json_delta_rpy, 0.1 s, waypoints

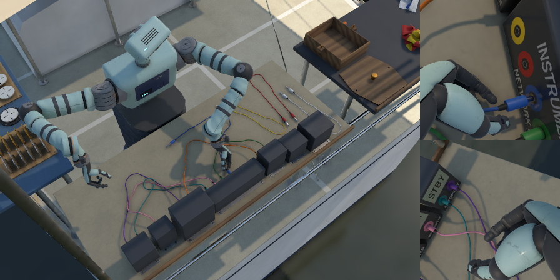R 444 -420 220, 56 66 -50, 18 -68 -71, 18, tips 13 18 105, 12 60 106, 5 37 62. L 615 54 41, 71 -54 -46, 0 -64 77, 10, tips 13 -23 105, 13 -55 105, 6 -37 62. Base. Camera 1293 -483 1628, -45 30 -84, 60 80 -3

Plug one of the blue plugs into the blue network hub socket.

{"right": {"position": {"x": 0.0, "y": -0.8, "z": -0.2}, "grip": 0.23, "thumb": {"thumb_x": 0.0, "thumb_y": -0.2, "thumb_z": -0.1}, "index": {"index_x": 0.2, "index_y": 0.5, "index_z": 0.1}, "middle": {"middle_x": 0.1, "middle_y": -0.2, "middle_z": -1.7}}, "left": {"position": {"x": -0.1, "y": 0.0, "z": 0.4}, "grip": 0.09, "thumb": {"thumb_x": 0.0, "thumb_y": -4.0, "thumb_z": 0.0}, "index": {"index_x": 0.0, "index_y": 1.0, "index_z": 1.0}, "middle": {"middle_x": -0.1, "middle_y": -0.2, "middle_z": -0.7}}, "base": {"forward": -0.2, "left": -0.1, "turn_left": 0.0}}
